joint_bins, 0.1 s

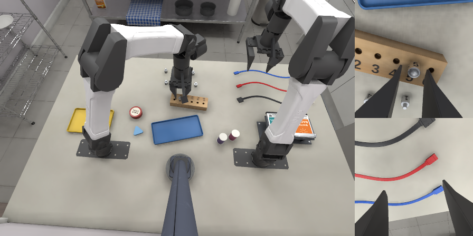R joints 0 27 73 82 89 1, 398 -296 114, -4 2 -100, 2 100 2, 75. L joints 46 28 86 66 89 46, 286 15 48, -1 -1 -100, 1 100 -1, 32. Camera -98 4 624, 44 3 -90, 6 -100 0

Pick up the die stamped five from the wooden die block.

128 128 128 128 128 128 255 128 128 128 128 128 128 102
